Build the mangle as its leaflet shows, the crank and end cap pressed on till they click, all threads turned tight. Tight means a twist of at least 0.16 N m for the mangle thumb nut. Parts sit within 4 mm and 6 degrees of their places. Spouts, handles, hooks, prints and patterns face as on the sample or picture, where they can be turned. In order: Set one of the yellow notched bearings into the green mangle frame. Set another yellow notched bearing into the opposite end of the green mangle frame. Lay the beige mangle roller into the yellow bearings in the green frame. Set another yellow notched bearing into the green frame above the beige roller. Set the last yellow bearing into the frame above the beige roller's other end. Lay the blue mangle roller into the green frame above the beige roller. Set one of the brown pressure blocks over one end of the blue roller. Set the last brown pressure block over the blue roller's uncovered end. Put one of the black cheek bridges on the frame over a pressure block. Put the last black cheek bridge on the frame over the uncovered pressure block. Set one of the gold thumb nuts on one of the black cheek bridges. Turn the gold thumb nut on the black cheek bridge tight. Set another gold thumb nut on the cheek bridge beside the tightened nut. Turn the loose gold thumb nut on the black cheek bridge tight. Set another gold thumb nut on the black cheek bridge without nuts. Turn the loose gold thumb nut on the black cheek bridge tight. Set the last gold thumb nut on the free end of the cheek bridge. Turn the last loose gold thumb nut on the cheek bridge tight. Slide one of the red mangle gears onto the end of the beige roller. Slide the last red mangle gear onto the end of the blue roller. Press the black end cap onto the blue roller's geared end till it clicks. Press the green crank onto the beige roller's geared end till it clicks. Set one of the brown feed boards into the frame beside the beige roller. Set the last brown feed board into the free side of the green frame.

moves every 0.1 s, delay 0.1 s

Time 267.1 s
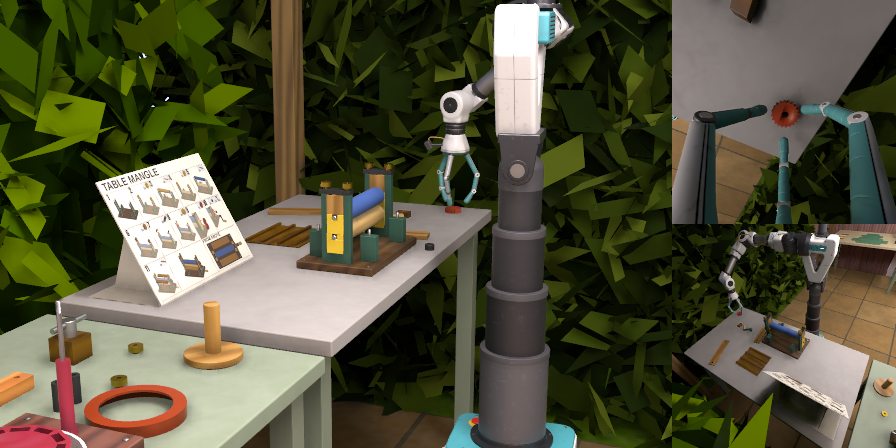C514 R585655937500600500545500589059t500464699i532518699m469518699e646525903

hold
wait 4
R500504498
R499510499
R499516499
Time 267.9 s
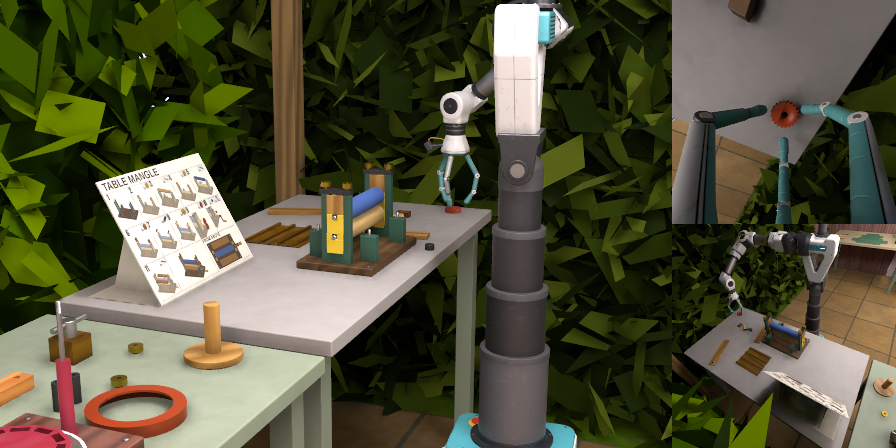C514 R585657937500600500545500589059t500464699i532518699m469518699e645525904

R499516499
R500511499
R500505498
hold
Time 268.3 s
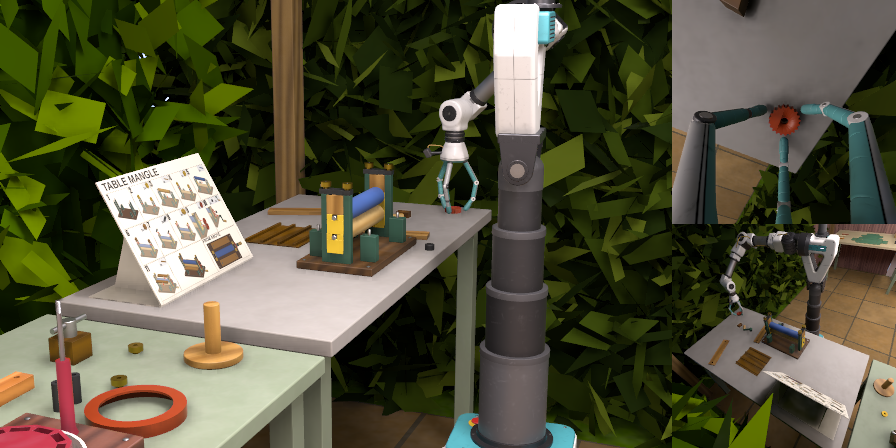C514 R585662937500600500545500589059t500464699i532518699m469518699e642527905

Rt500502500i498499500m502499500
Rt500507500i493496500m507496500
Rt500511500i490495500m510494500
Rt500511500i490495500m510494500
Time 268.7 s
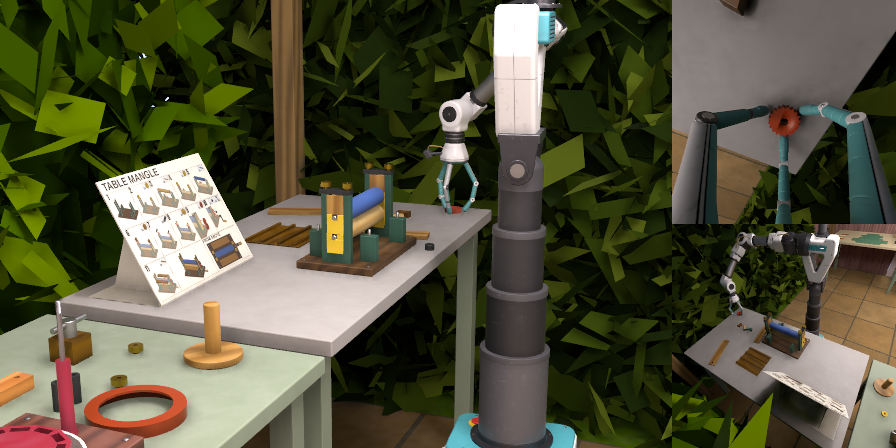C514 R585662937500600500545500589046t500471699i526515699m475514699e642527905

Rt500500501i499500500m501500500
Rt500502499i494497498m506497498
Rt500507497i489493496m511494496
hold
hold
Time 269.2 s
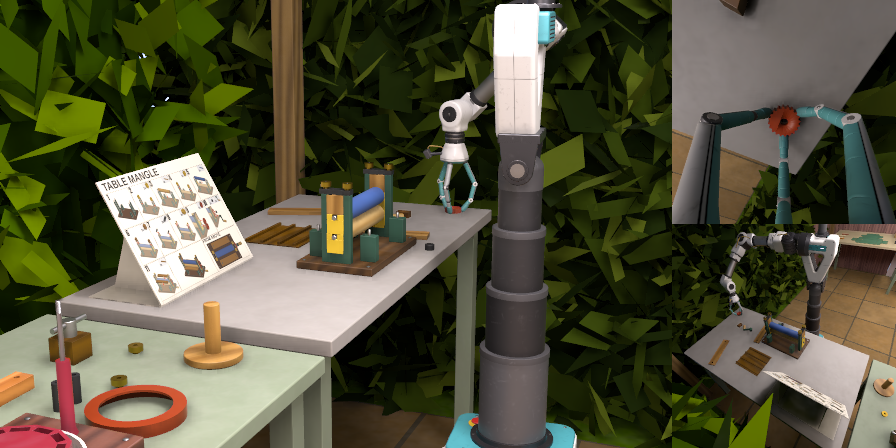C514 R585662937500600500545500589041t500473698i524513699m477513699e642527905

hold
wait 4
R499492498
R498486496498500501500
R494482489494499503500
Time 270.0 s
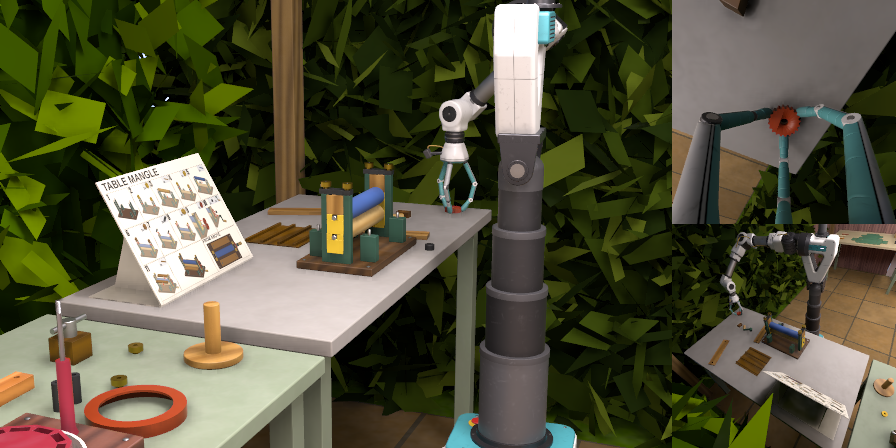C514 R584660937500600500545500589041t500473698i524513699m477513699e642527904

R489482481488499505500
R483483474483499507500
R479485470479499509500
R477486468478499510500
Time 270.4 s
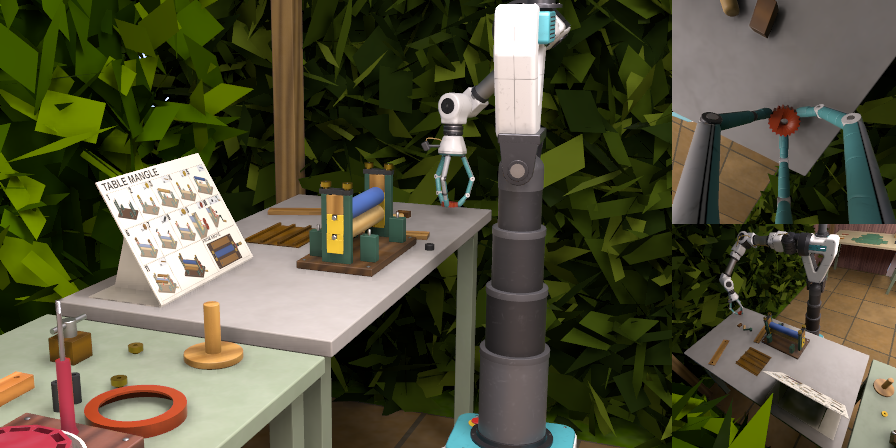C514 R579655929494598483543518588041t500473698i524513699m477513699e643526904

R478487467478499511500
R478487467478499511500
R478487466478500511500i489495497m510494497
R477488465477499510500
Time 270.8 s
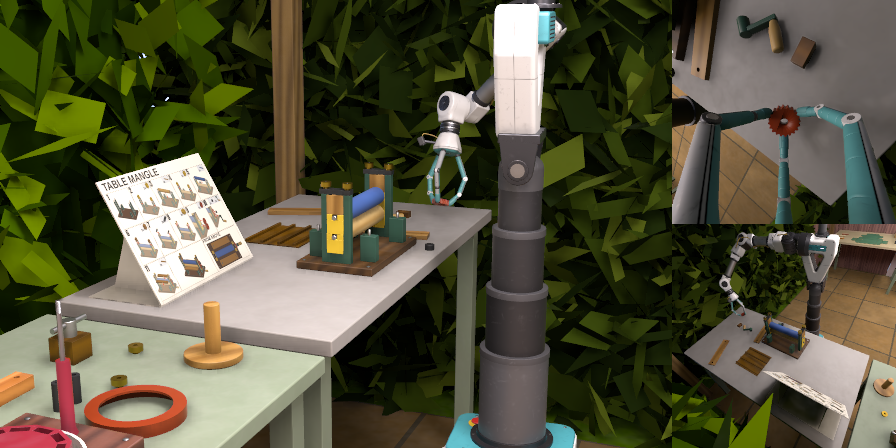C514 R571651917483590459539544581041t500473698i524513699m477513699e640528905

R477488465477499510500
R476489463478499511500
R477489463478500511500
R476489462478500511500
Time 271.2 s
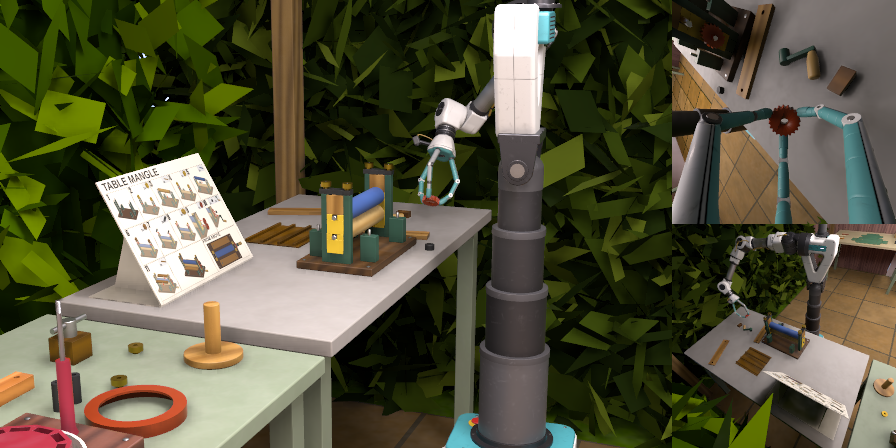C514 R562646903473572436531570565041t500474698i524514699m476512699e634532906

R477489463478500510500t500506499m512496497
R477490465478500510500
R477491465478500511500
R477491466478500511500
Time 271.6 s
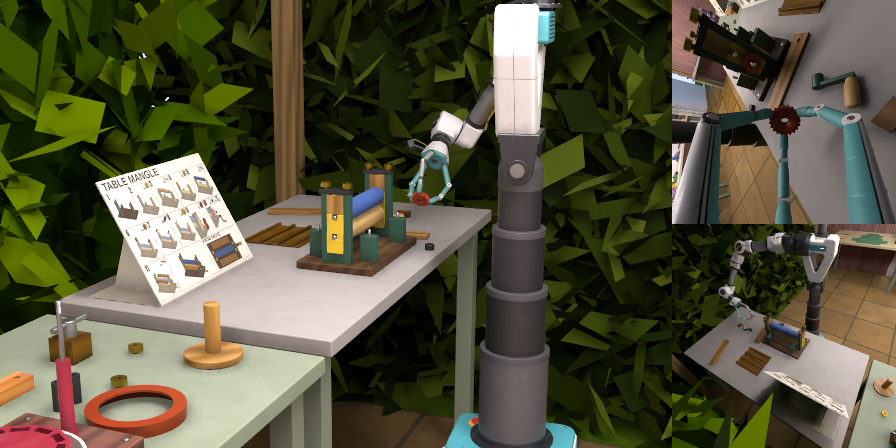C514 R554642890466550420522587545041t500474698i524514699m477513699e627538907

R478491466478499511500
R478491467478499511500e467532496
R478491468478500511500e465534495
R478491468478500511500e467536492
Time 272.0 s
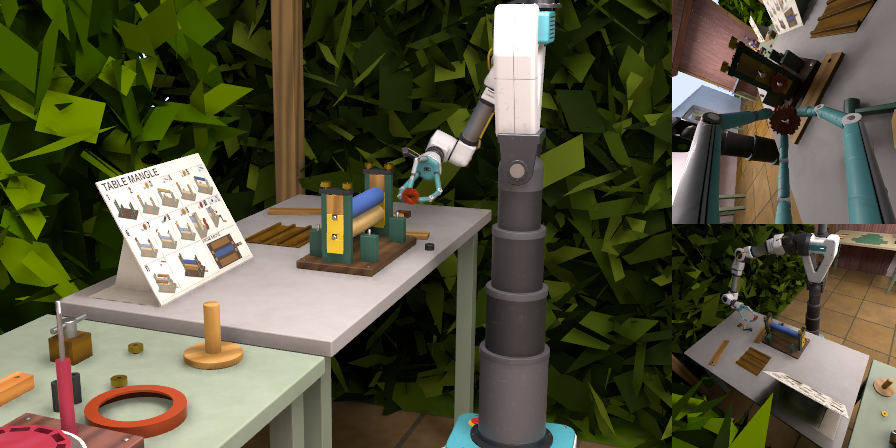C514 R547638881463527411512596525041t500474698i524514699m477513699e617547906

R479491469479500510500
R482493471483500508500t500505499i487494497m512496497
R485494474487500506500
R491496481
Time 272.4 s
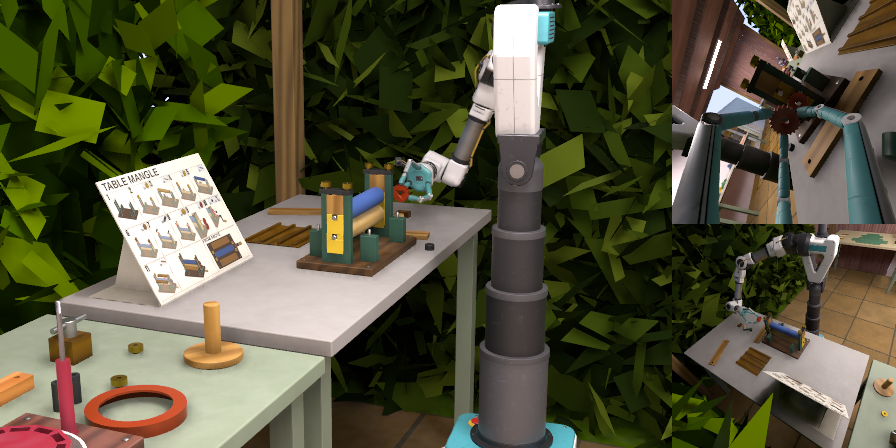C514 R540635871462505408502600504041t500474698i524514699m477513699e610556904

R495497488
hold
hold
hold
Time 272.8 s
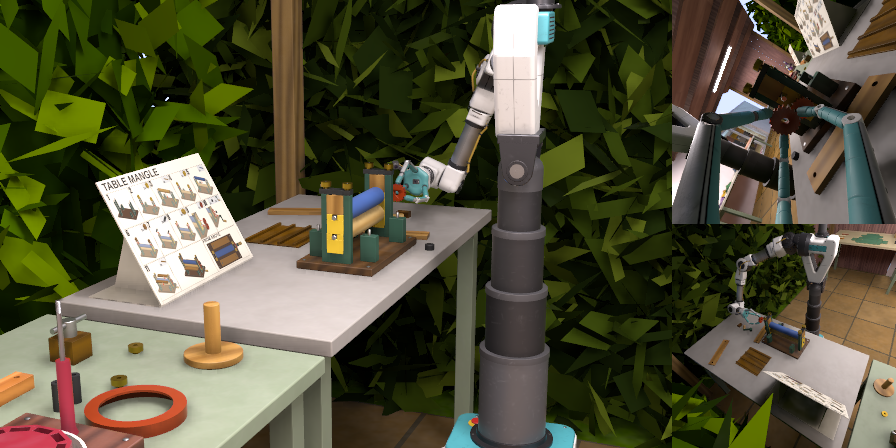C514 R539634868461501408501600501041t500474698i524514699m477513699e609558903

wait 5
Ri486495497
hold
hold
R496496495
R490493492
